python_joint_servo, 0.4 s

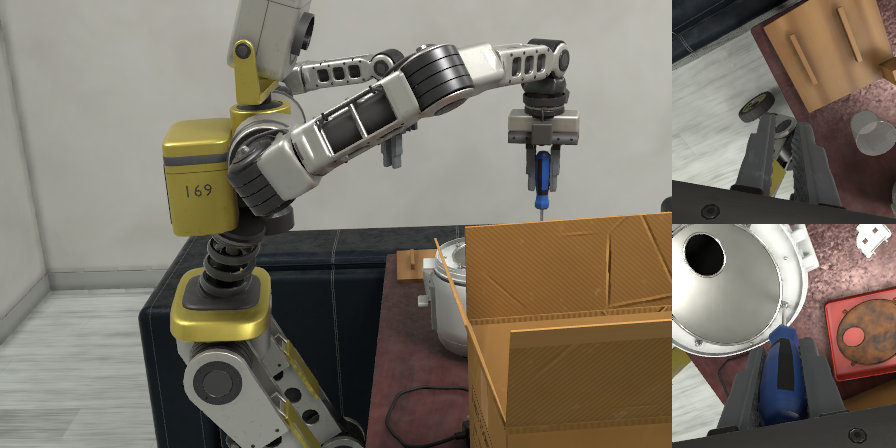R joints 121 16 -116 74 -56 84 157, 501 -81 321, -2 1 -100, 95 -32 -2, 24. L joints 96 96 -87 127 96 -99 74, 289 391 243, -1 0 -100, 69 -73 0, 15. Torso joints 394. Base. Camera 128 -1618 817, 1 94 -33, 100 -4 -7
right.servo_j([2.108, 0.286, -2.031, 1.293, -0.973, 1.467, 2.745])
right.gripper.move(0.024)
left.servo_j([1.684, 1.680, -1.510, 2.214, 1.670, -1.722, 1.300])
left.gripper.move(0.015)
torso.move(0.394)
base.move(0.000, 0.000, 0.000)

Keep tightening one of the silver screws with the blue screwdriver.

right.servo_j([2.100, 0.290, -2.015, 1.289, -0.986, 1.479, 2.644])
right.gripper.move(0.000)
left.servo_j([1.685, 1.680, -1.509, 2.214, 1.671, -1.723, 1.300])
